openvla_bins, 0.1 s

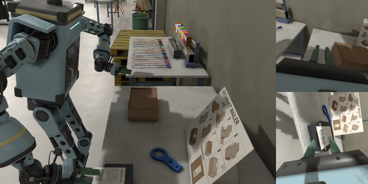R -160 304 799, 84 25 49, 47 -78 -41, 42. L -57 -134 1506, 97 22 2, -9 47 -88, 20. Base. Camera 725, 1 -88 -47

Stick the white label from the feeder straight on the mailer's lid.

128 124 127 128 128 128 4 128 128 128 128 128 128 46 128 128 128
